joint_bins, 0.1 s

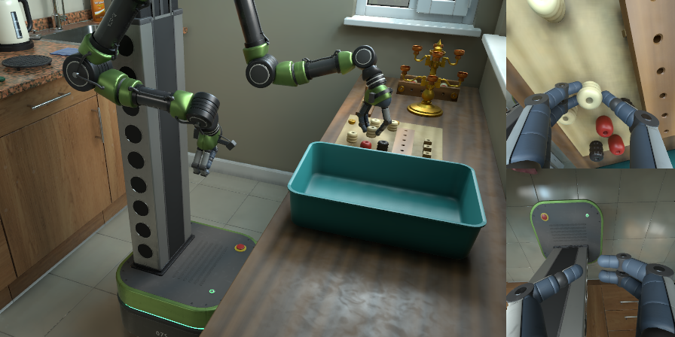R joints -4 -46 130 40 -91 91, 142 -146 743, -13 -1 -99, 6 -100 0, 19, tips 0 -19 130, 12 18 131, -12 17 130. L joints 5 10 99 21 -75 147, 580 230 813, 0 0 -100, 89 -46 0, 26, tips 0 22 145, 12 -21 147, -12 -22 147. Torso joints 583. Base. Camera 680 -1215 1376, -30 83 -46, 94 35 3

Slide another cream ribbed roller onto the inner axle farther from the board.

128 128 128 128 128 128 39 128 128 128 128 128 128 128 128 128 135 130 135 127 120 131 23 128 128 128 128 129 128 128 129 129 128 128 128 128
